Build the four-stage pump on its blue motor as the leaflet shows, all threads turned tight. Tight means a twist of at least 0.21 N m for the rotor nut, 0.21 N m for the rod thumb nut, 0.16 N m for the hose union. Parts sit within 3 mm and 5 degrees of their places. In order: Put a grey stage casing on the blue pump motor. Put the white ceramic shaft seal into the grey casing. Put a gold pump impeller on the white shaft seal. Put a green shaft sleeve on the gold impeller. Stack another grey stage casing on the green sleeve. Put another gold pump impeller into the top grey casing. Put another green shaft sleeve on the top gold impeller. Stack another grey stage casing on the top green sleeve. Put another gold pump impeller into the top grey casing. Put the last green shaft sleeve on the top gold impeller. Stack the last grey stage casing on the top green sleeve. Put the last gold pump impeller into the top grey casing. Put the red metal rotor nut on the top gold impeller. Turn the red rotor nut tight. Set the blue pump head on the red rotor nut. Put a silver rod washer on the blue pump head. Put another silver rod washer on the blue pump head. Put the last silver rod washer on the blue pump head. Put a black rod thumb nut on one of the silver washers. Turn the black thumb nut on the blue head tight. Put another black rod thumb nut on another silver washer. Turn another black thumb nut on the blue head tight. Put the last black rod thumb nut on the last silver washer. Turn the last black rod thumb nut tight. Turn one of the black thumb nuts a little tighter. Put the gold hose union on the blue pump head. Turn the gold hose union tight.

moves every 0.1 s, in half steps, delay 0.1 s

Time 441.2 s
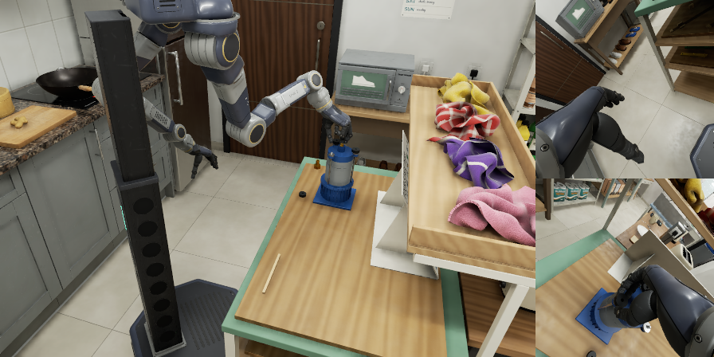C532 R564657567500600500599500485021t516528625i524564626m506563625r490542559l478541554e485622514 L437715607500600500428500431096t515512623i521394624m504394625r487393622l472396602e376611551

R498500499500498500500t500498500i500502500m500502500
R498500499500496500500t500497500i500503500m500503500
R498498499501496498500t500496500i500504500m500504500
Ri500505500m500505500r500500502l500500501
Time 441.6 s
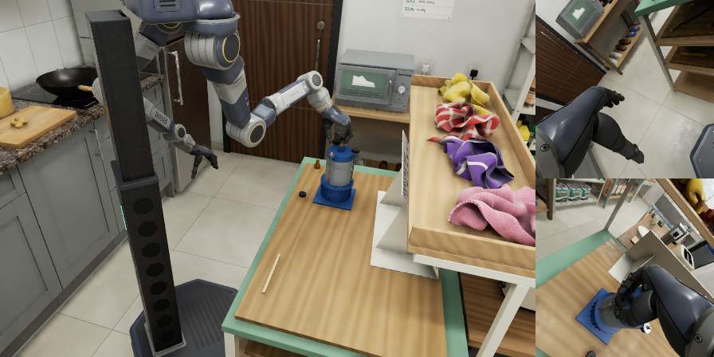C532 R564657567500600500599500487026t516525625i524567626m506566625r490541559l478541554e485622513 L437715607500600500428500431096t515512623i521394624m504394625r487393622l472396602e376611551

R498498496500498500500m500504500l501498503
Rl500499504
Rr500500502l501498503
R498500499l500500502
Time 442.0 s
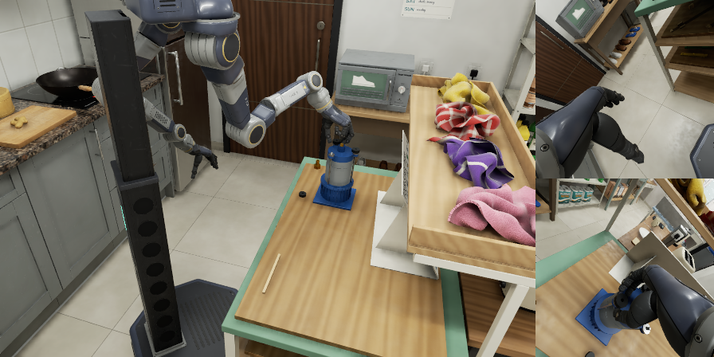C532 R564657567500600500599500489033t515523625i524571626m506570625r490541561l479539557e485622513 L437715607500600500428500431096t515512623i521394624m504394625r487393622l472396602e376610551

Rr500500502l500500502
R498488499r500500502
R498474499
R497464495500502500500r500500502
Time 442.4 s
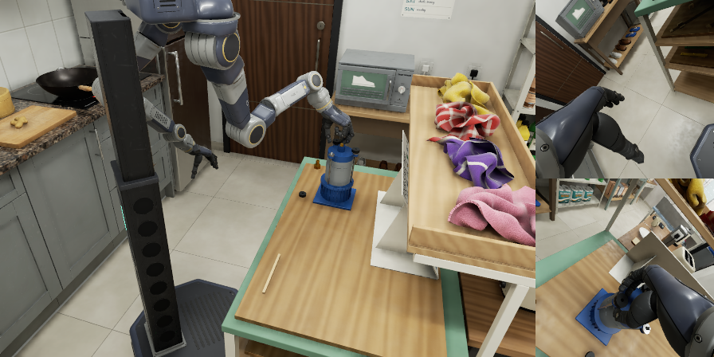C532 R564655567500600500599500488033t515522625i524571626m506570625r490541564l478539559e485622513 L437715607500600500428500431096t515512623i521394624m504394625r487393622l472396602e376610551

R497458487500504500500
R496462471500512500500
R491472451500524500500
R486480435500532500500
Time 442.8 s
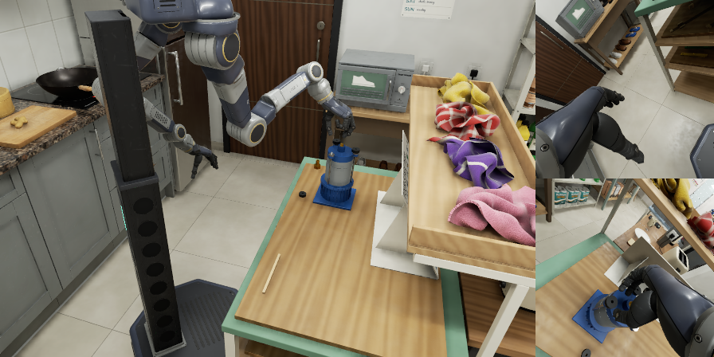C532 R563648563500600500598500482033t515522625i524571626m506570625r490541566l478539560e485622513 L437715607500600500428500431096t515512623i521394624m504394625r487393622l472396602e376610551

R485484426500536500500
R485488423500536500500
R485494423500536500500
R485502423499538502500
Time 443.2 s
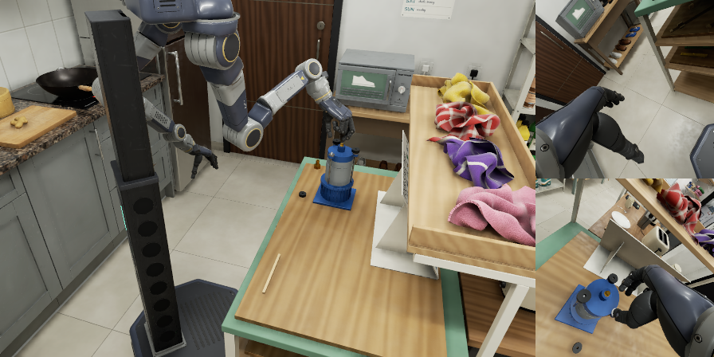C532 R560644547500600501590500456033t515522625i524571626m506570625r490541566l478539560e482625509 L437715607500600500428500431096t515512623i521394624m504394625r487393622l472396602e376610551

R485510423499538502500
R485514426500534500500
R486516432498532499500
R489514447497526500500
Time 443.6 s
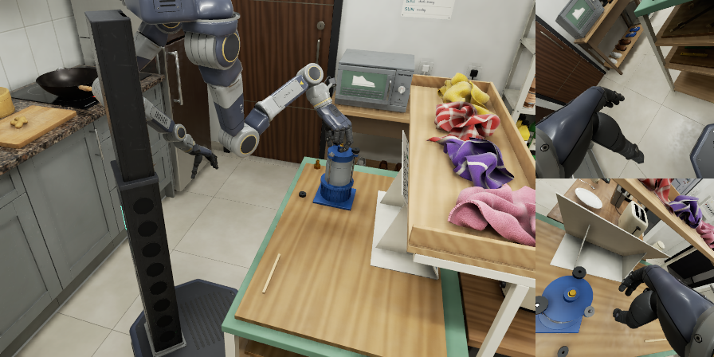C532 R557647531500600501575500433033t515522625i524571626m506570625r490541566l478539560e479627504 L437715607500600500428500431096t515512623i521394624m504394625r487393622l472396602e376611551

R492508465499516502500
R495504481500508500500
hold
hold
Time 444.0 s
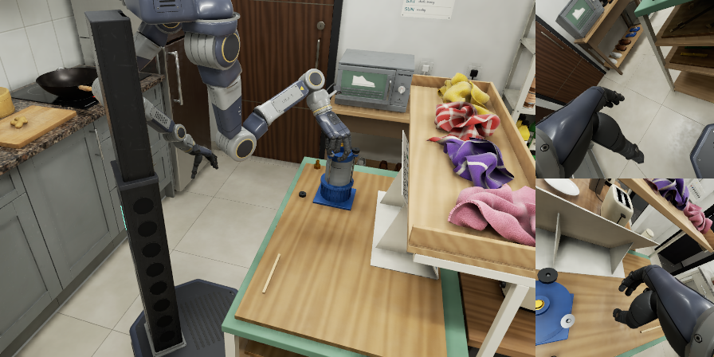C532 R556649525500600500567500425033t515522625i524571626m506570625r490541566l478539560e478627502 L437715607500600500428500431096t515512623i521394624m504394625r487393622l472396602e376611551

hold
B500503498
B502510492
B503519485
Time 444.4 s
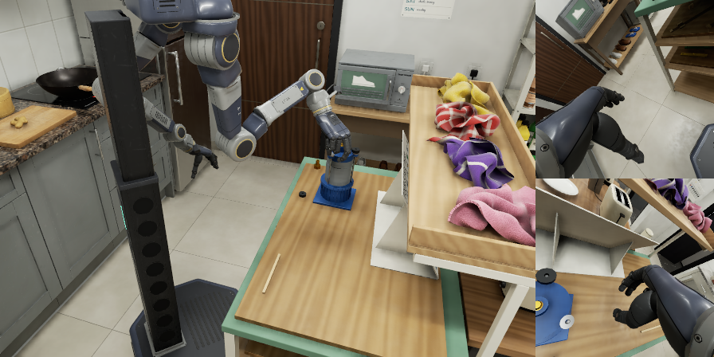C532 R555649524500600500566500425033t515522625i524571626m506570625r490541566l478539560e478627503 L437715608500600500427500431096t515512623i521394624m504394625r487393622l472396602e376611553

B505528478
B506536473
B508543467
B509549462
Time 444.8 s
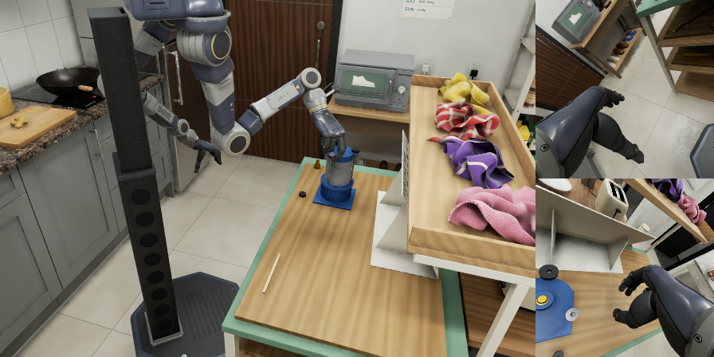C532 R551649529500600500560500420033t515522625i524571626m506570625r490541566l478539560e472627514 L440715622500600500422500437096t515512623i521394624m504394625r487393622l472396602e375611572

B510554458
B511558455
B512561452
B512562451
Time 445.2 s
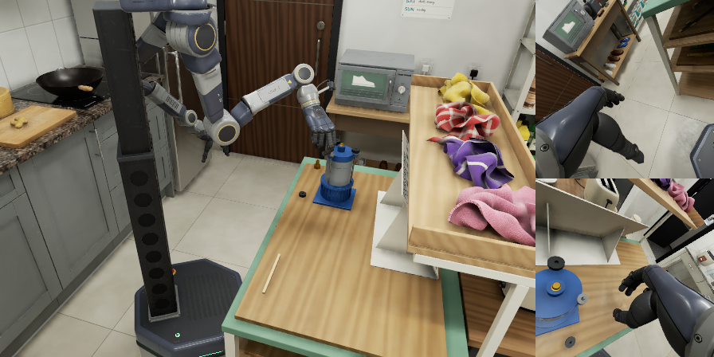C532 R544649537500600500548500412033t515522625i524571626m506570625r490541566l478539560e464627533 L447715644500600500414500449096t515512623i521394624m504394625r487393622l472396602e376611603

B512562452
B512560453
B511557455
B510553458
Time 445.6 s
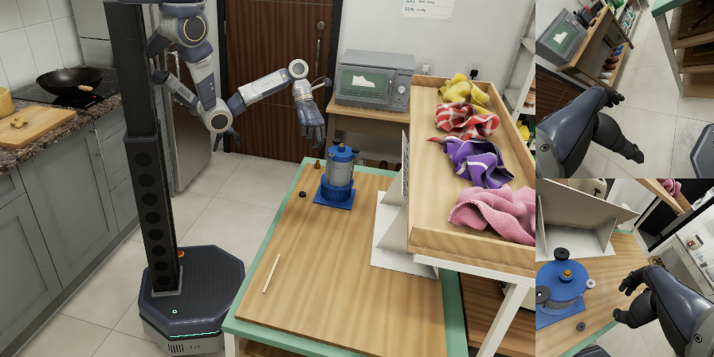C532 R539649547500600500535500406033t515522625i524571626m506570625r490541566l478539560e459627553 L458715666500600500408500462096t515512623i521394624m504394625r487393622l472396602e382611636

B509549462
B508543467
B506535473
B505527479
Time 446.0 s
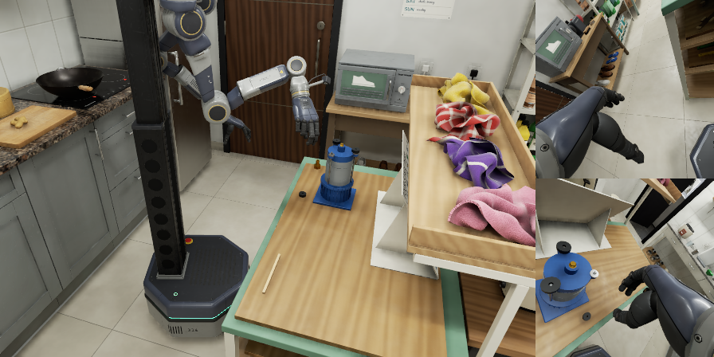C532 R536649554500600500525500403033t516522625i524571626m506570625r490541566l478539560e457627569 L468715681500600499404500471096t515512623i521394624m504394625r487393622l472396602e389611659

B503519485
B501510492
hold
hold
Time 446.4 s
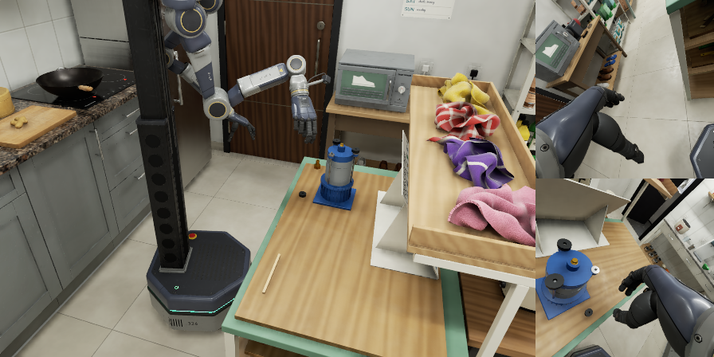C532 R535649556500600500522500402033t515522625i524571626m506570625r490541566l478539560e456628573 L471715685500600500403500474096t515512623i521394624m504394625r487393622l472396602e391610665

hold
hold
hold
hold
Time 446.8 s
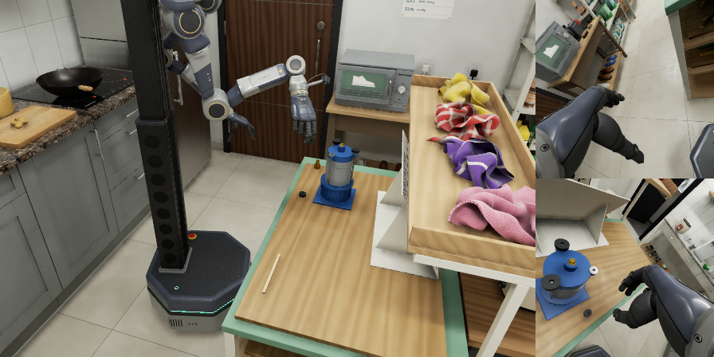C532 R535649555500600500522500403033t515522625i524571626m506570625r490541566l478539560e457627573 L471715684500600500403500474096t515512623i521394624m504394625r487393622l472396602e391611665

hold
hold
hold
R497512497
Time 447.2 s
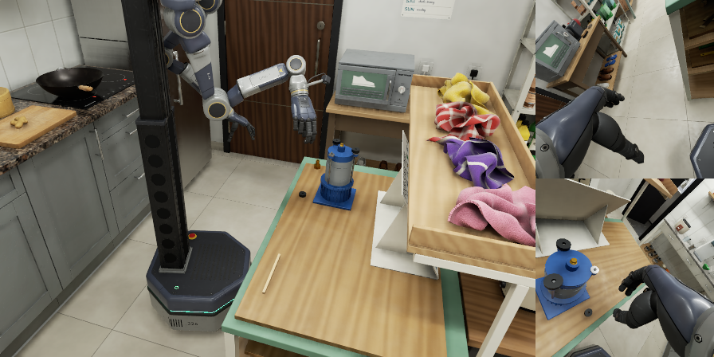C532 R535649555500600500522500403033t515522625i524571626m506570625r490541566l478539560e457627573 L471715685500600500403500474096t515512623i521394624m504394625r487393622l472396602e391611665

R498530499
R498558499
R497582497
R498598496
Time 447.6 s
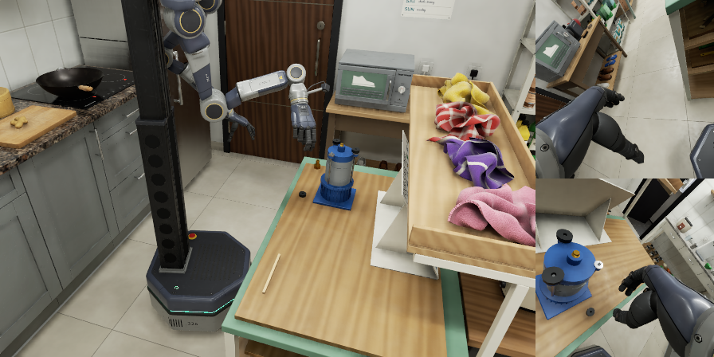C532 R535661555500600500522500403033t516522625i524571626m506570625r490541566l478539560e453629571 L471715685500600500403500474096t515512623i521394624m504394625r487393622l472396602e391611665

R498606496
R498608496
R498606499500502500500
R500598500
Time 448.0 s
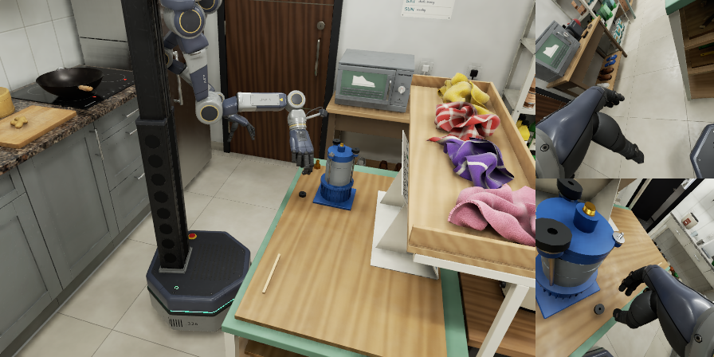C532 R535685554500600500522500402033t516522625i524571626m506570625r490541566l478539560e451629570 L471715685500600500403500474096t515512623i521394624m504394625r487393622l472396602e391611665

R500588500
R497564500
R497538500
R498516499
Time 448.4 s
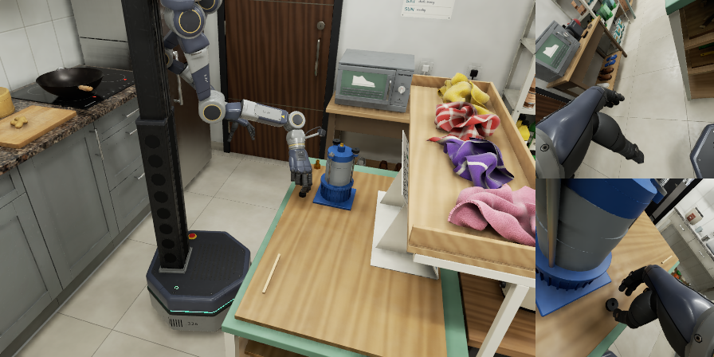C532 R535700554500600500521500402033t516522625i524571626m506570625r490541566l478539560e454629570 L471715685500600500403500474096t515512623i521394624m504394625r487393622l472396602e391611665

R498504499
hold
hold
R500504503
R501510506501500498500
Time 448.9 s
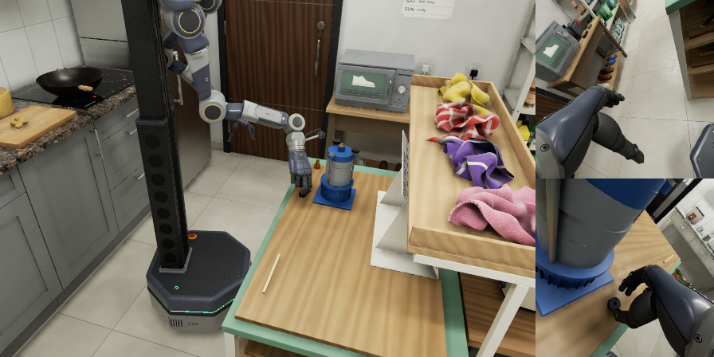C532 R535701554500600500521500402033t516522625i524571626m506570625r490541566l478539560e454628570 L471715685500600500403500474096t515512623i521394624m504394625r487393622l472396602e391611665

R499518504
R497524503
R497522500
R500514500
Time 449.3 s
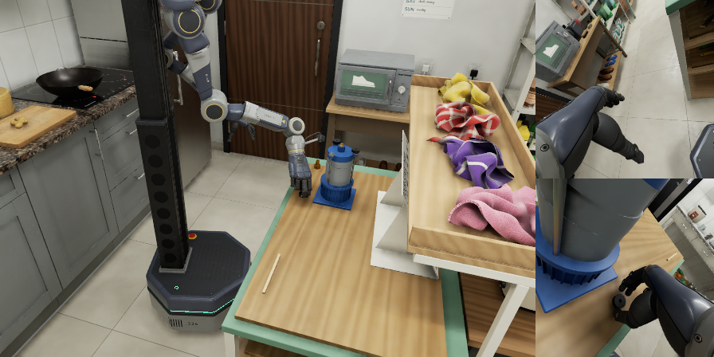C532 R536706555500600500521500402033t516522625i524571626m506570625r490541566l478539560e456628571 L471715685500600500403500474096t515512623i521394624m504394625r487393622l472396602e391611665

R500506500
R498502499
hold
Rt499506500i500494500m500497501
Ri500493500m500496501
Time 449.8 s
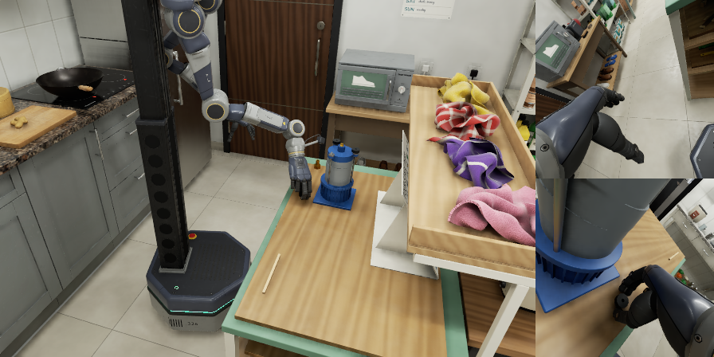C532 R536707555500600500521500402033t515523625i524571626m506570625r490541566l478539560e456628571 L471715685500600500403500474096t515512623i521394624m504394625r487393622l472396602e391611665

Rt500506499i500493499m500495500
Rt500506499i500493499m500494499
Rt500501500i499498500m500494500
Rt500501500i499499500m500499500
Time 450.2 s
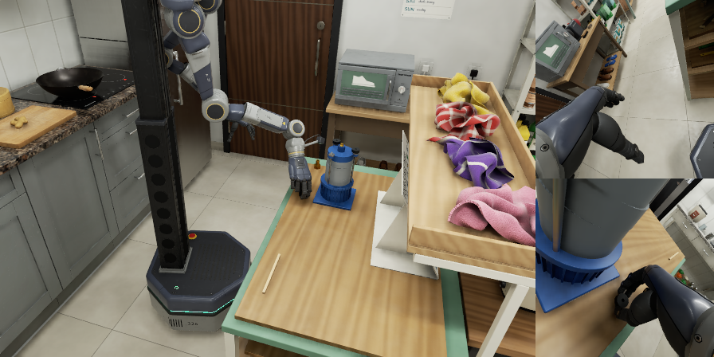C532 R536707555500600500521500402022t515528625i525564626m506565625r490541566l478539560e456628571 L471715685500600500403500474096t515512623i521394624m504394625r487393622l472396602e391611665

Rt501507498i499498499m500499499r500500499l501500499
Rt501510497i499496498m500499498r500500497l501500497
Rt501507498i500497499
Ri499496499m500497499r499500497
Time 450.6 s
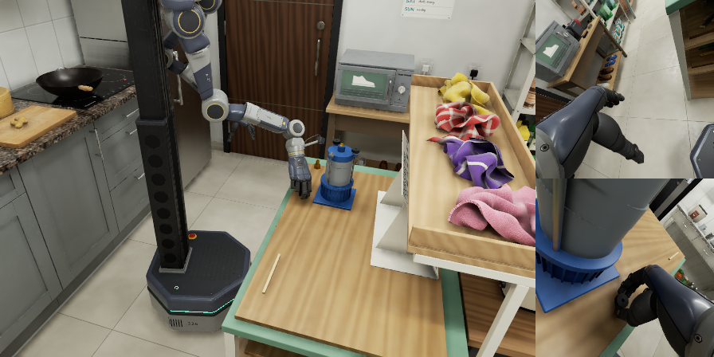C532 R536707555500600500521500402021t515529624i524564625m506565625r491541564l479539558e456628571 L471715685500600500403500474096t515512623i521394624m504394625r487393622l472396602e391611665

Rr499500497l500500498
Rl500500498
Rr500500497l500500498
Rr500501498l500501498
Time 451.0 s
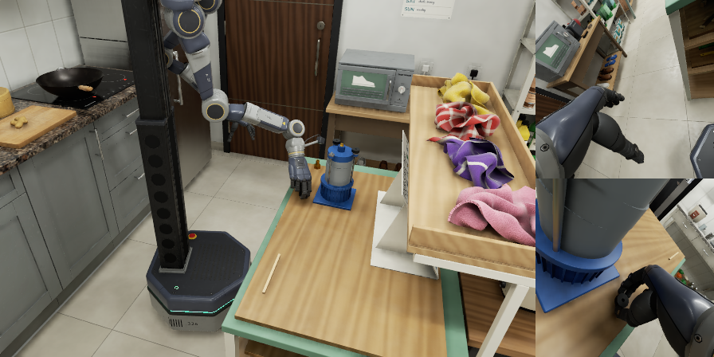C532 R536707555500600500521500402021t515528624i524564625m506565625r490541561l479539555e456628571 L471715685500600500403500474096t515512623i521394624m504394625r487393622l472396602e391611665

Rr500501498
R498496499t500507499l500501498
R498484499r500501498
R497468500i500495499l500501499
R497442500r500501499
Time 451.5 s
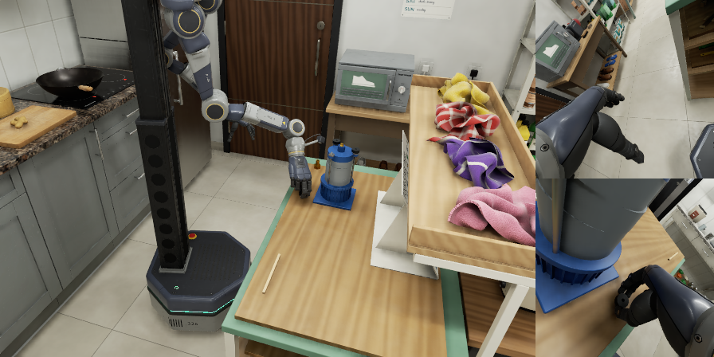C532 R536704555501600500521500402021t515528624i524564625m506565625r490542558l478541553e455628571 L471715685500600500403500474096t515512623i521394624m504394625r487393622l472396602e391611665

R498418499
R500404497t501508498m500496499r500501499l501500499
R503400497
R504416495500498500500
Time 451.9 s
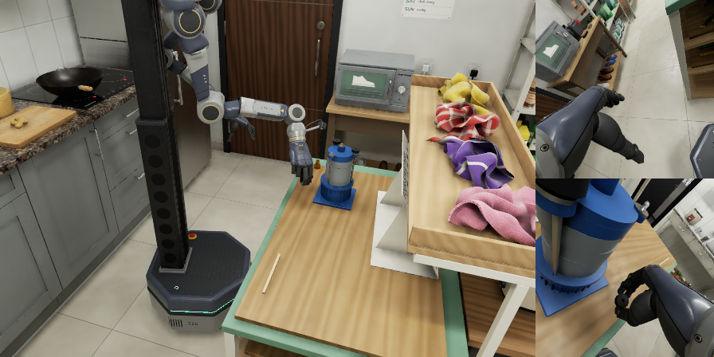C532 R536686555501600500521500402021t514529624i524564626m506564625r490543557l478541552e451629570 L471715685500600500403500474096t515512623i521394624m504394625r487393622l472396602e391611665

R507436495500492500500
R509442495500482500500
R512438494500472500500
R513434493500468500500
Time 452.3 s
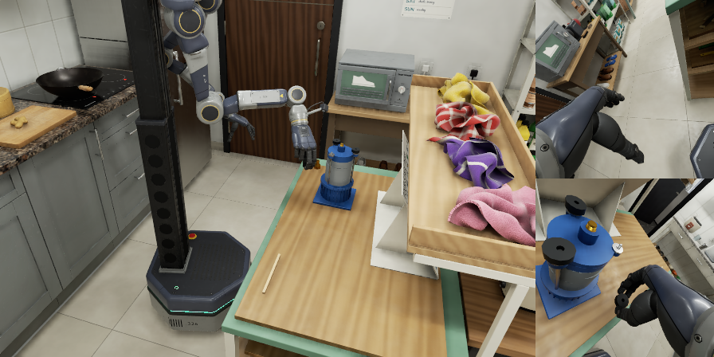C532 R538671554501600501531500405021t514529624i524564626m506564625r490543556l479541551e451629569 L471715685500600500403500474096t515512623i521394624m504394625r487393622l472396602e391611665

R515432491500464500500
R518430491500464500500
R520430491498464499500
R523432490498464499500
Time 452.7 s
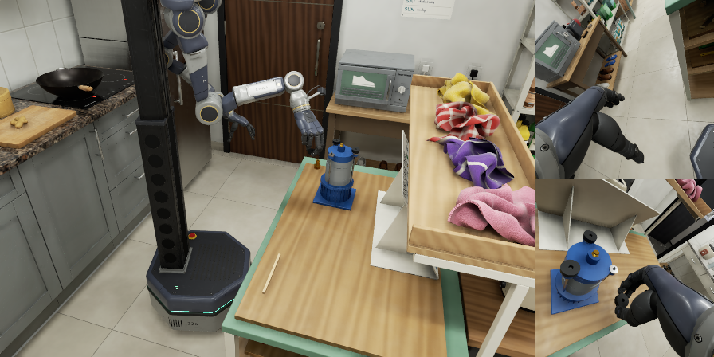C532 R542656552500600501555500417021t514529624i524564626m506564625r490543556l479541551e452629569 L471715685500600500403500474096t515512623i521394624m504394625r487393622l472396602e391611665

R527440489500462500500
R537456483500464500500
R546474481500466500500
R544490481500472500500e533490506
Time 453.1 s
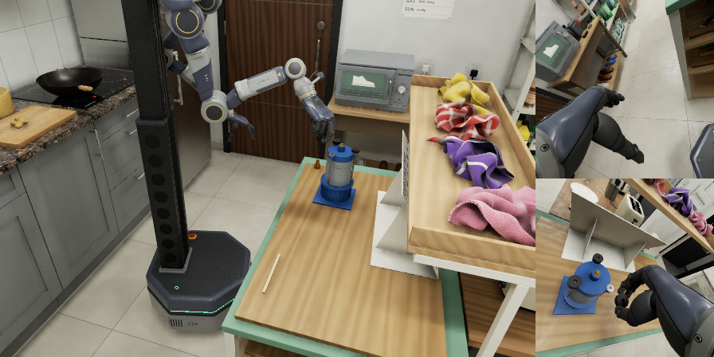C532 R550645549500600501576500435021t514529624i524564626m506564625r490543556l479541551e460627569 L471715685500600500403500474096t515512623i521394624m504394625r487393622l472396602e391611665

R534500484498478499500
R519510492498486499500
R505514497
R498510499
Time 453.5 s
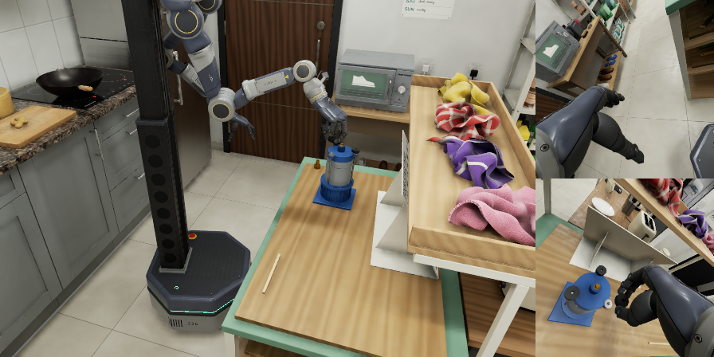C532 R556646547500600500584500446021t514529624i524564626m506564625r490543556l479541551e463626569 L471715685500600500403500474096t515512623i521394624m504394625r487393622l472396602e391611665

hold
hold
hold
R500506500
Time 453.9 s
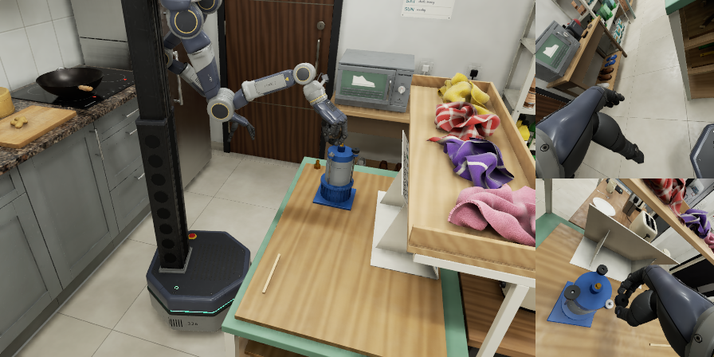C532 R556647547500600500584500446021t514529624i524564626m506564625r490543556l479541551e462626569 L471715685500600500403500474096t515512623i521394624m504394625r487393622l472396602e391611665

R499512502
R499518502
R499522502
R499522502
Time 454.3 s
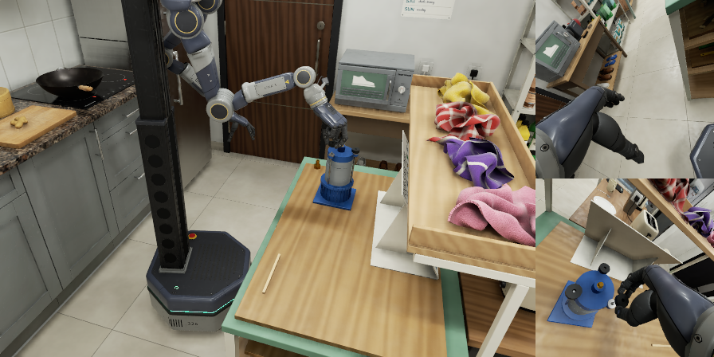C532 R557651547500600500584500446021t514529624i524564626m506564625r490543556l479541551e461627569 L471715685500600500403500474096t515512623i521394624m504394625r487393622l472396602e391611665

R499516502
R499512502
R497510500t502508498r500500499l500501499
R497510500
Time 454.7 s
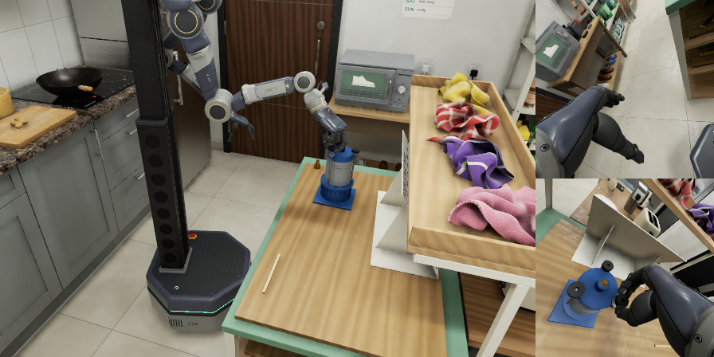C532 R557654547500600500584500446021t515529624i524564626m506564625r490543556l478542551e460627569 L471715685500600500403500474096t515512623i521394624m504394625r487393622l472396602e391611665

R498510499
R498508499
R497508500
hold
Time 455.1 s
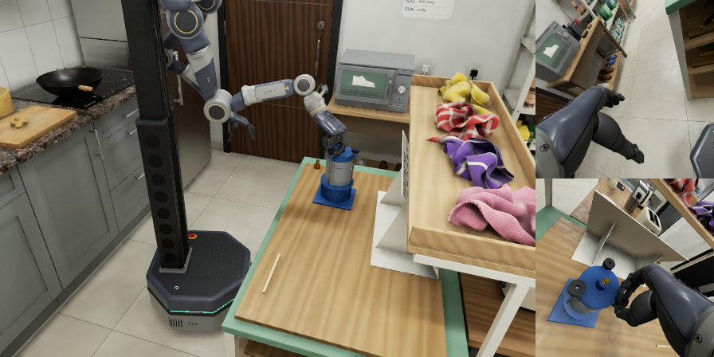C532 R557656547500600500584500446020t515529624i524564625m506564625r490543556l478542550e459627568 L471715685500600500403500474096t515512623i521394624m504394625r487393622l472396602e391611665

hold
R499502502500520500500t501510497i499495498m500496498l500500501
R499502502500542500500t502515495i498492497m500493497r500500501
R499502502502566501500t502516495
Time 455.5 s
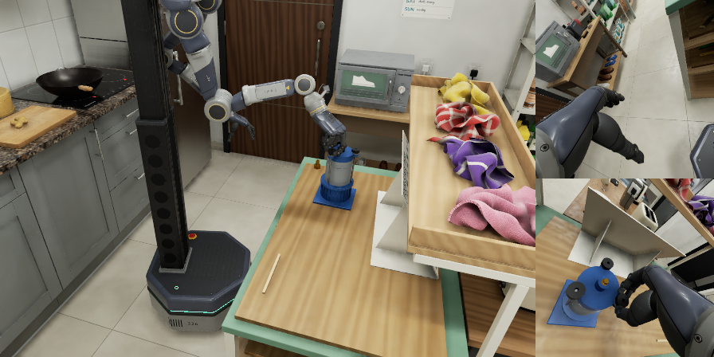C532 R557656547501600500575500434020t514529624i524563625m506564625r490543556l478542551e461627570 L471715685500600500403500474096t515512623i521394624m504394625r487393622l472396602e391611665

R498500499502584501500
R498500499500592500500m500492497r499500499
R497500500500594500500
R497500500500596500500
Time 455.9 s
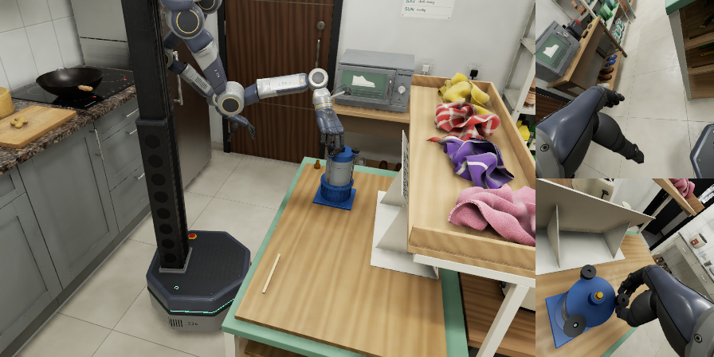C532 R557656547501600500518500402019t514530624i524563625m506564625r490543556l478542551e474620576 L471715685500600500403500474096t515512623i521394624m504394625r487393622l472396602e391611665

R497500500502594501500
R497500500502594501500
R497500500502592501500
R497500500500574500500
